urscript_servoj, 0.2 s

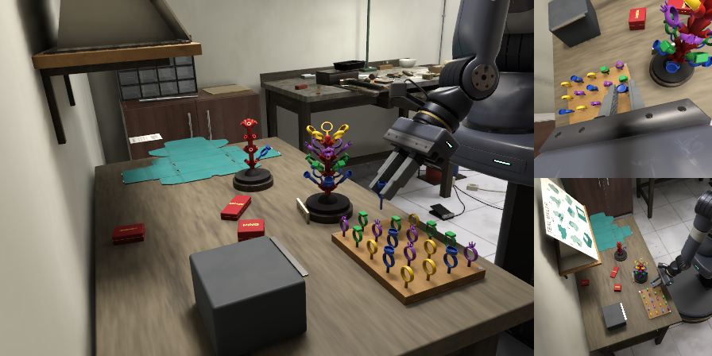R joints -21 40 122 -140 30 -14, 480 87 883, 69 -7 -72, -13 -99 -2, 21. Torso joints 521. Base. Camera 917 552 1151, -41 -84 -36, -89 46 -6
servoj([-0.3688, 0.7029, 2.1365, -2.4453, 0.5165, -0.2455])
rq_move(206)
set_torso([0.521])
set_base([0.000, 0.000, 0.0000])

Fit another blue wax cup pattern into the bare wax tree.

servoj([-0.3665, 0.5588, 2.1219, -2.1182, 0.4016, -0.4092])
rq_move(208)
set_base([0.000, 0.000, 0.0001])
